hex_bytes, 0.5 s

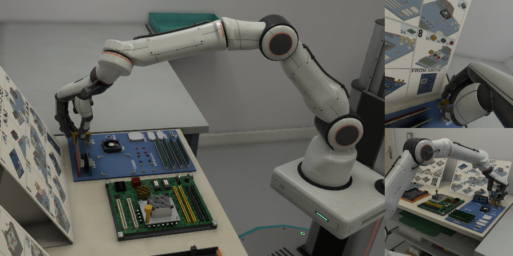R -260 733 1207, 3 100 2, -88 2 47, 13, tips 21 49 177, 34 85 178, 9 82 178, -15 61 79, -31 60 72. Base. Camera 791, 5 49 87, 99 -11 0

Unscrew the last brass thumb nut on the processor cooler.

800800800800800800D738007E88008008047FF8018238008127BD8838037D2882800800800
